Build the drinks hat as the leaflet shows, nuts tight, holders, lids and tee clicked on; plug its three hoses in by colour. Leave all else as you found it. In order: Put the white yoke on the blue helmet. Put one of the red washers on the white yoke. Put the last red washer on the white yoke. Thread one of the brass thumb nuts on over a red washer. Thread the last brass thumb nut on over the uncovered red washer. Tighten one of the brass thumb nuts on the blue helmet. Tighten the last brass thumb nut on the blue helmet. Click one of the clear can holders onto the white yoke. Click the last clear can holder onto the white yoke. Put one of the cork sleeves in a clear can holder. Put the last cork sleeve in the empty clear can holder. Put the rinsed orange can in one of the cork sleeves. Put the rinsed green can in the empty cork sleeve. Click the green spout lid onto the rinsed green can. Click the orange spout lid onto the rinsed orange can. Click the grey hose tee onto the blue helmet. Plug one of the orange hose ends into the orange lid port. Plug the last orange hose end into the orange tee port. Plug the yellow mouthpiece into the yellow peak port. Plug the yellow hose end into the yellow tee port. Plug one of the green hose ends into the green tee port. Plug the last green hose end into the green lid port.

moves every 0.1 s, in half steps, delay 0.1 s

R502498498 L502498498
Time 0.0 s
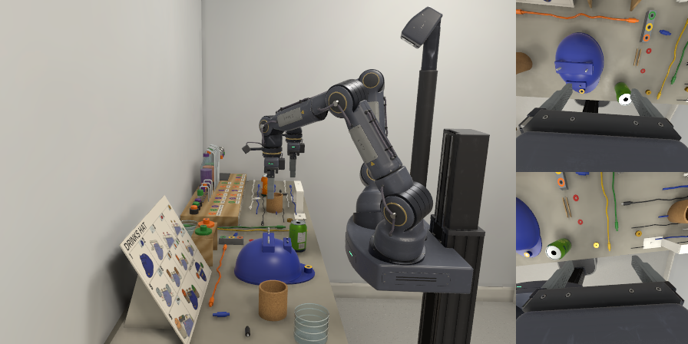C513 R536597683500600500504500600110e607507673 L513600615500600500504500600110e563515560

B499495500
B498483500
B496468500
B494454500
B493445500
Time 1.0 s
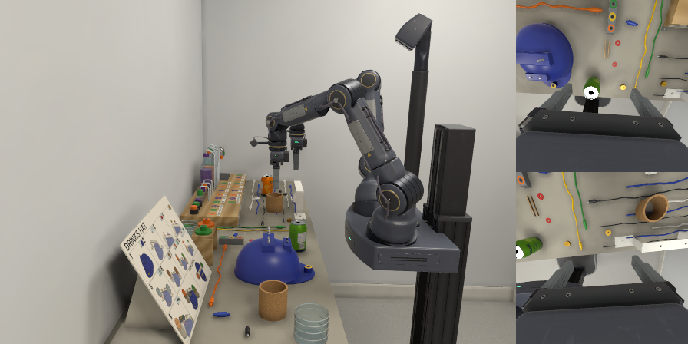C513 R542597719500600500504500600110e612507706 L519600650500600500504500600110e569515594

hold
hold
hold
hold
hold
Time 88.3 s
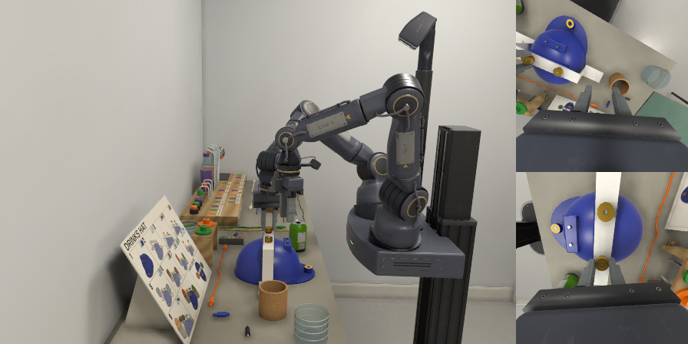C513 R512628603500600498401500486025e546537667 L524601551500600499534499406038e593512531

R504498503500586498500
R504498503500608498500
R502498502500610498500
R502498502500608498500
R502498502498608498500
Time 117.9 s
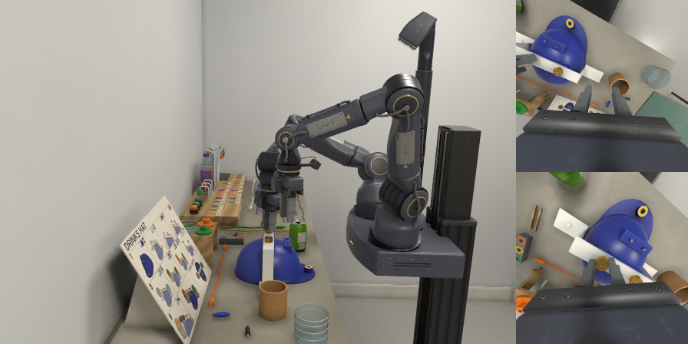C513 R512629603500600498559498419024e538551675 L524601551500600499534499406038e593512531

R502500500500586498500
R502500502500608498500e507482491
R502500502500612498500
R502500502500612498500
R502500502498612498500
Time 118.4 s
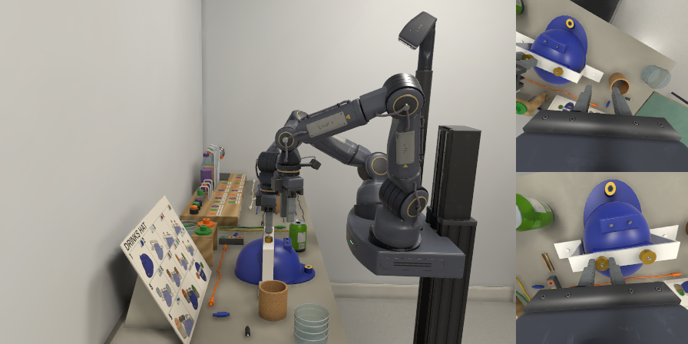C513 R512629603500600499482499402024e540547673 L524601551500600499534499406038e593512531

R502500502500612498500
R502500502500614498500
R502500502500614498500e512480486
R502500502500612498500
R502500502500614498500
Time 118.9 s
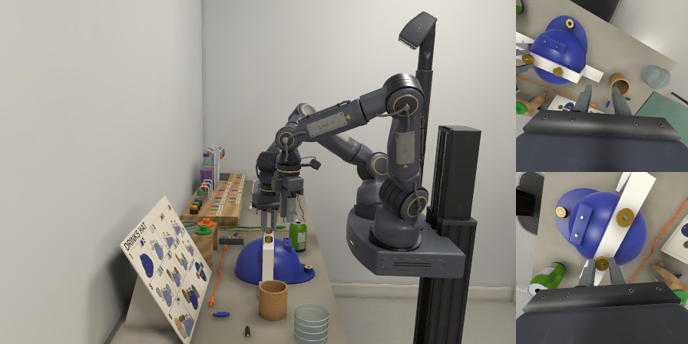C513 R512629603500600498407499463024e544540669 L524601551500600499534499406038e593512531

R502500502500612498500
R502500502500612498500
R502500502501612496500e514484478
R502500502501612496500
R502500502501614496500
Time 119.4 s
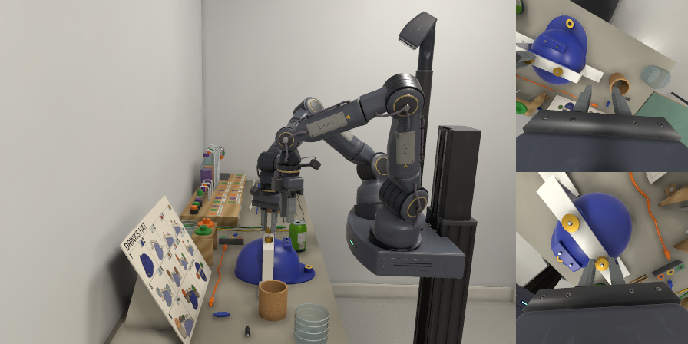C513 R512629603500600498413501550024e548534664 L524601551500600499534499406038e593512531

R502500500500612498500
R502500500498612498500
R502500500498614498500e514488478
R502500502498614498500
R502500502498614498500
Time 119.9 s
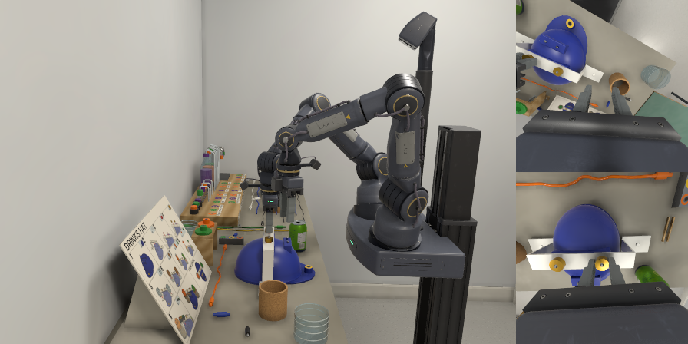C513 R512629603500600499507501600024e553529656 L524601551500600499534499406038e593512531

R502500502498604498500
R502500502498566498500
hold
R502500502500504500500
hold
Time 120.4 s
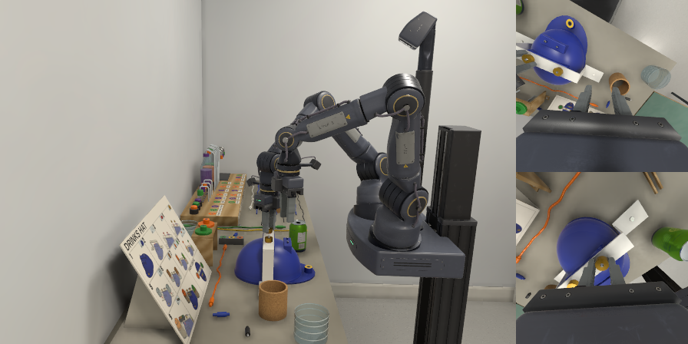C513 R512629603500600498563501578024e556527652 L524601551500600499534499406038e593512531

hold
R502502500500516500500
R502504500500532500500
R502508500500540500500
R502508500500542500500
R502510502500548500500
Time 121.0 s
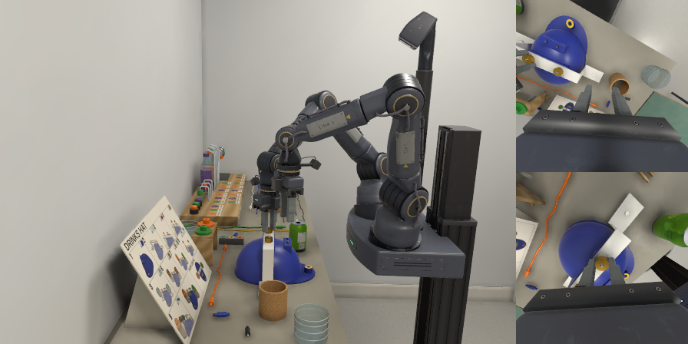C513 R512629603500600498578501562024e558526650 L524601552500600499534499406038e593512531

R502510500500554498500
R502510500500558498500
R502510500500560500500
R502508500500560500500e506500487
R502508500500558500500
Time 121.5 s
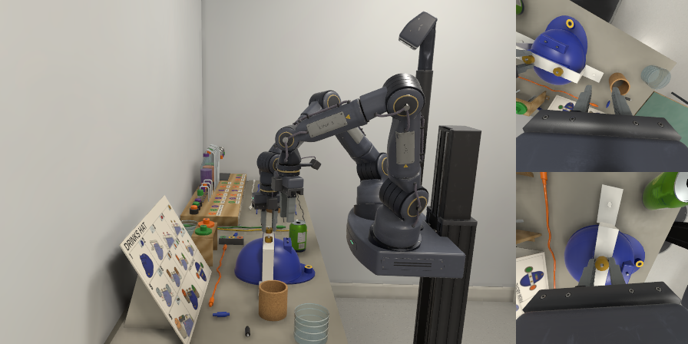C513 R512629603500600498598500519024e560525646 L524601552500600499534499406038e593512531

R502508500500556498500
R502508500500554500500
R502508502500536500500
hold
R504506503
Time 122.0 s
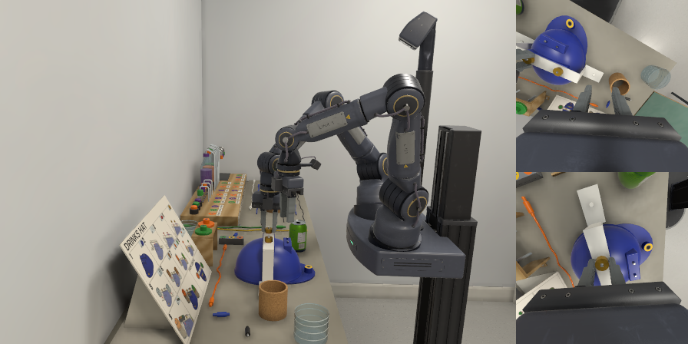C513 R512629602500600499598500481025e562525642 L524601551500600499534499406038e593512531

hold
R502498502500500500500
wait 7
R502498502500500500513
hold
hold
hold
hold
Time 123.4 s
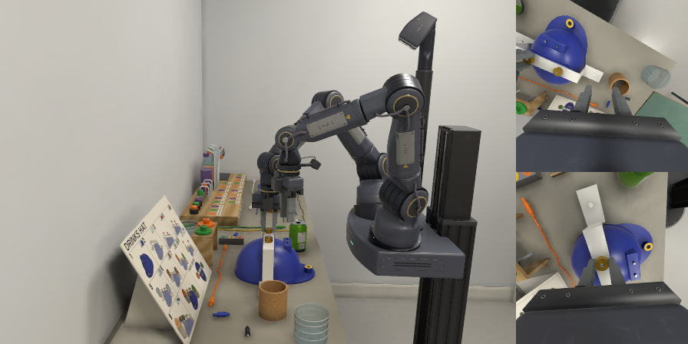C513 R512629603500600499598500481025e562525642 L524601551500600499534499406038e593512531

hold
L502498502500500500506
R504488501500502500500 L506506491500494500500
R504468503 L510516473500486500516
R497454508500498500500 L516530448500474500500
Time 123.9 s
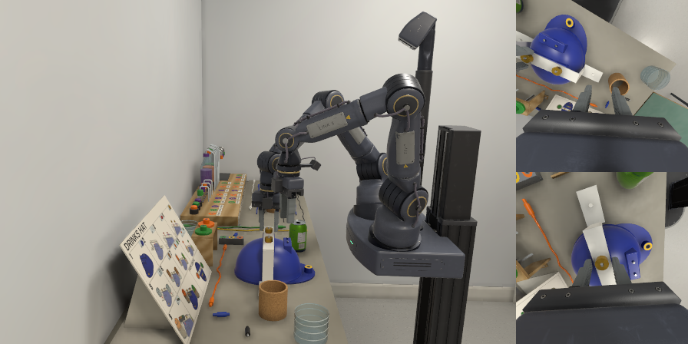C513 R512628603500600499598500480038e563524642 L524602550500600499536499407038e593512531

R488456512502492500507 L519540430500466500524
R472470524504480499500 L521548416500458500500
R456482536506468499517 L522552410500456500511
R435494552510456500500 L525554409500456500500
R414498567514444502521 L527554407500454500512
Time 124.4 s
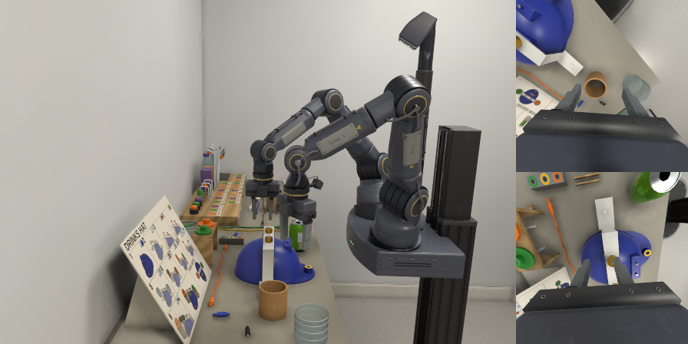C513 R505620608501600502600500497050e562523646 L529614530501600500565500424077e595512529

R401500577518434503500 L525554407498454502500
R396498581517432505509 L525552409498454502509
R394498580517430509500 L524550413498456500500
R392498582515430510509 L523548419500460500505
R395504576512430512500 L517538434500468502500
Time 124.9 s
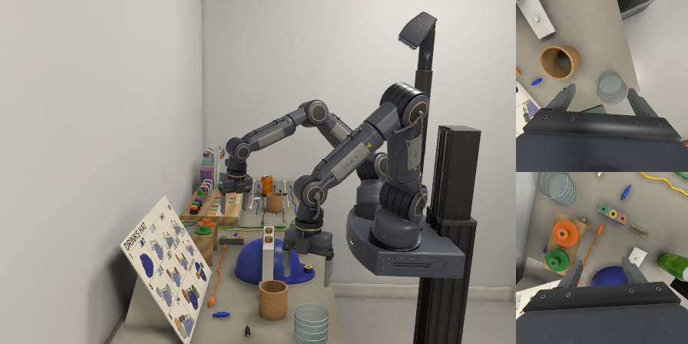C513 R478620627491598515585500553080e550534651 L535628506501600500590500456103e592517523

R393512576512430514510 L514528450500474502500
R393522574512432514500 L509514471498484500500
R395532572510434516507 L506504489
R402540565506436515500
R407546562503438517504
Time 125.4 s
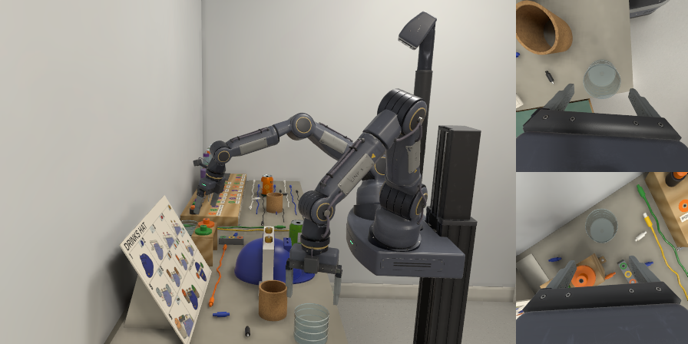C513 R450626646471595512539500592099e540547660 L537634497500600500596500471103e589520519

R423542549502450514500 L502498502
R444530534502464512500
R467518519501478508500
R486508510499490504500
hold
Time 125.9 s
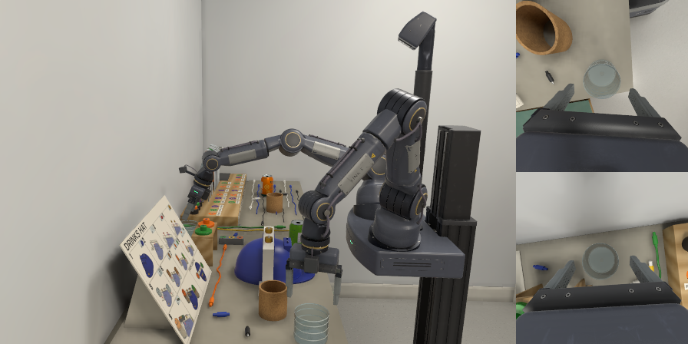C513 R434634656460592502505500600103e533563669 L537634497500600500596500471103e589520519

hold
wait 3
R504498499
hold
hold
hold
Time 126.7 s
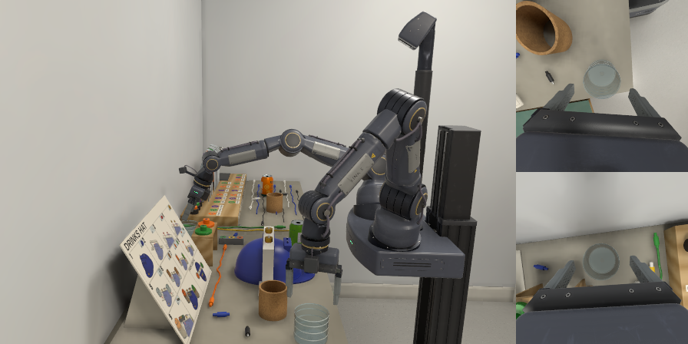C513 R434634655460591502505500600103e533564669 L537634497500600500596500471103e589520519

R500514500500498500500 L502518502
R496532497502496500500 L502540502
R497546495 L502554502
R500546498 L502552502
R504548503 L502550502
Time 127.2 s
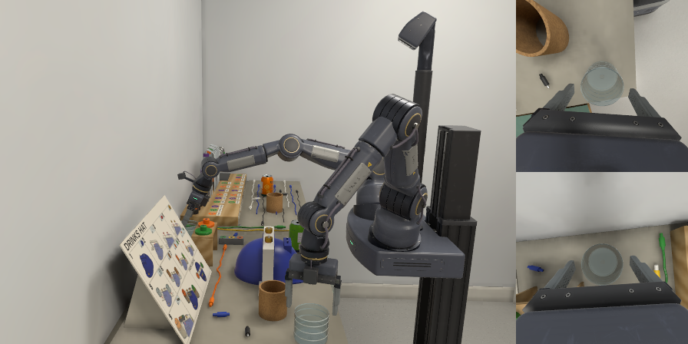C513 R433641655460591502503499600103e532568668 L537642497500600500596500471103e586523516

R504544503 L502544502500500502500
R502538502 L502536502
R502526500 L504526501
R502512500 L502512502
hold
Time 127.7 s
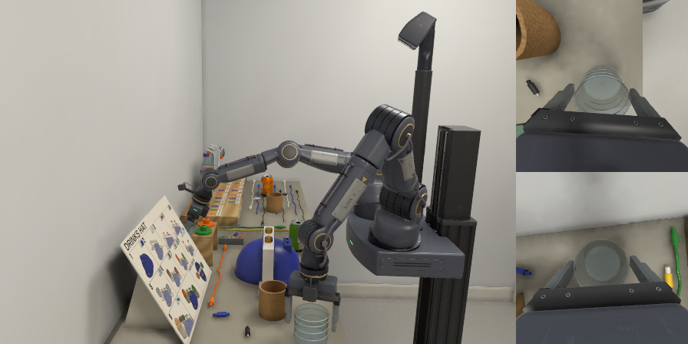C513 R433651655460591502504499600103e531574667 L537652497500600500596500471103e581529512

R504498503
R504498503500500502460 L502496500500500500460
R504498503500500502460 L502496500500500500460
R504498501500500500460 L502498502500500500460
L502498502
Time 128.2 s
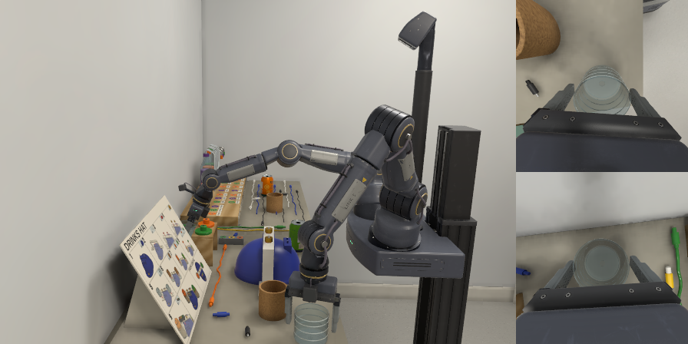C513 R433651655459591502504500600103e531574668 L537652497500600500596500471103e581530512

R502498500
R502498502500500500460 L502498500500500500460
R502498502500500500490 L502498502500500500490
R504498501498500500490 L502498502500500500490
R504498501498500500490 L502498502500500500490
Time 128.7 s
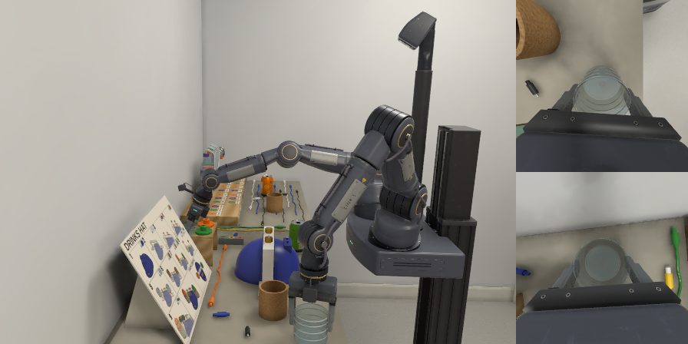C513 R433651655459591502504499600084e531574667 L537652497500600500596500471084e581530512

hold
hold
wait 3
R502484502 L502480500
R502466502 L504464501
R504448501 L512460502500496502500
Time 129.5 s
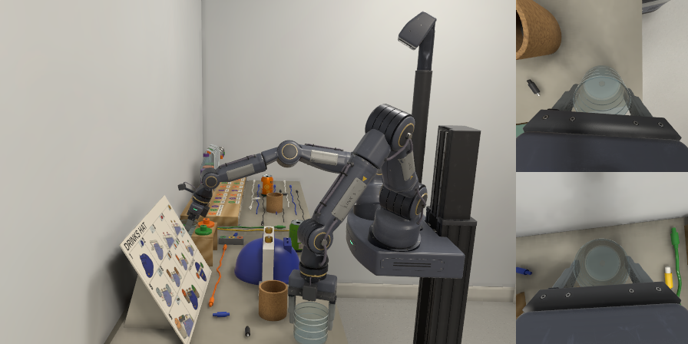C513 R433649655460591501504500600084e531574668 L537650497500600500596500471084e581529512

R504444501 L522470501500492500500
R504448501 L538480500500484500500
R504462503 L549492500500478500500
R504478503 L551496500500478500500
L542498501500482500500
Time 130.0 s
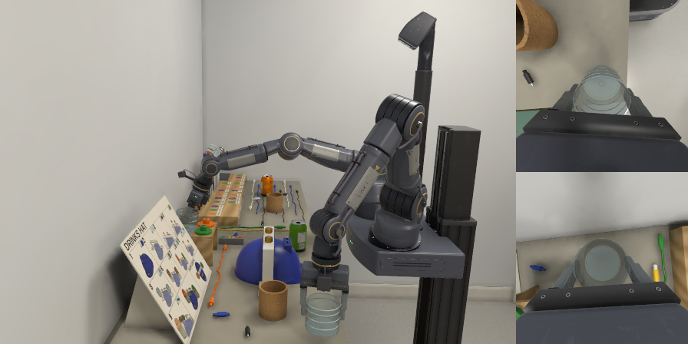C513 R433637655460591501504500600084e532567668 L545645497500600500599500483084e588523516

L528498502500488500500
hold
hold
hold
B500496500
B500484500
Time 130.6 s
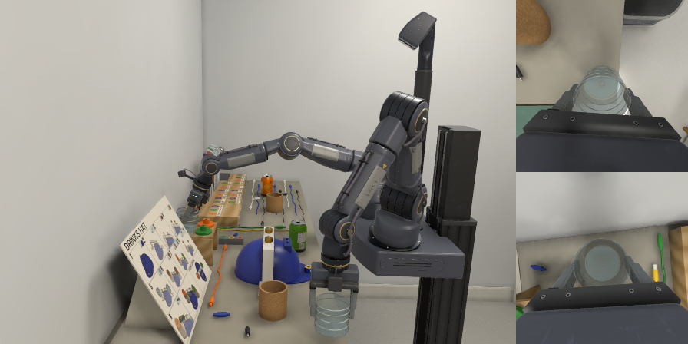C513 R433637655460591501504500600084e532566668 L550645497500600500599500490084e590521517

B500467500
B499455500
R503498509 B499451500
B499457500
B500470500
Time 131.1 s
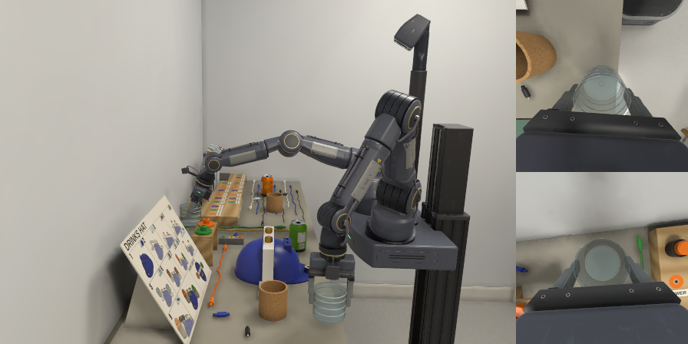C513 R434638672460591501504500600084e533566685 L551644514500600500599500490084e591521534

B500487500
hold
R501498494502500500500
R502498500
hold
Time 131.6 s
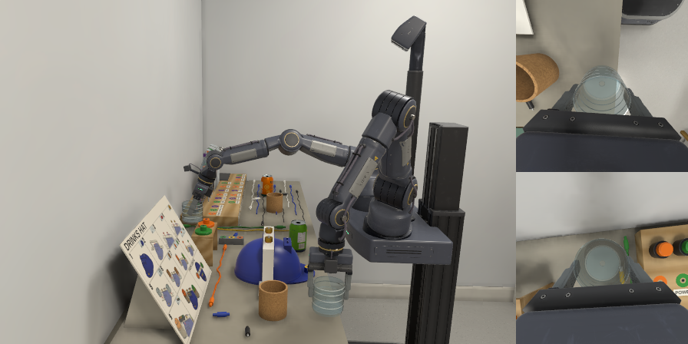C513 R434637679460591502503500600084e533567692 L551645521500600500599500490084e591521541

hold
hold
hold
R525500486500492500500 L518498517500502500500
R549500469500482500500 L533496536
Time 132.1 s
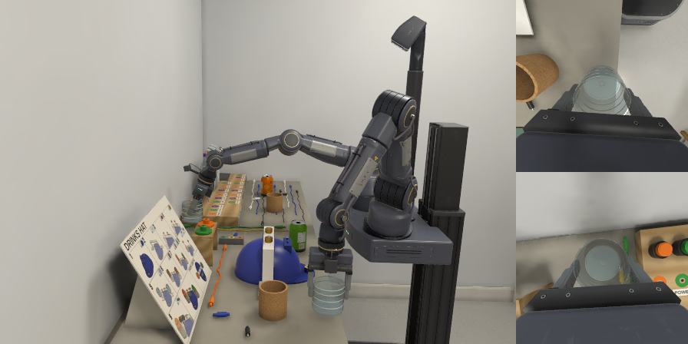C513 R434637679460591502504500600084e533567692 L551645521500600500599500490084e591521541

R579498452500470500500 L537494546500504500500
R597500438500462500500 L526496553500506500500
R606504430498460500500 L506498552500506500500
R611506428498458498500 L486496552500504500500
R613506429500458498500 L459496552500504500500
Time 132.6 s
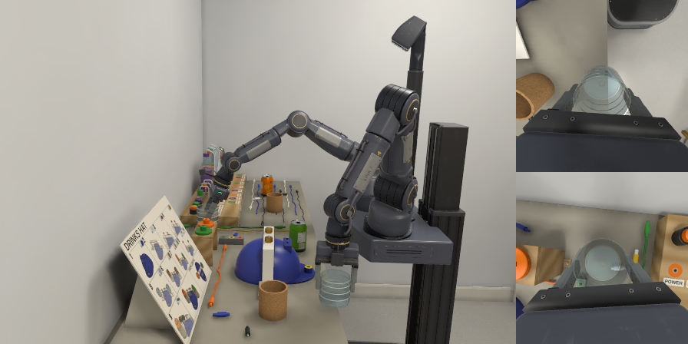C513 R454638666460591491477500597084e541546697 L557644532500600500599500486084e594518546

R613504427500456498500 L439496555500506500500
R611506428500458498500 L419496554
R611506428500458498500 L405496552500504500500
R610506430500458500500 L397498546500504500500
R610506430498458500500 L394498540
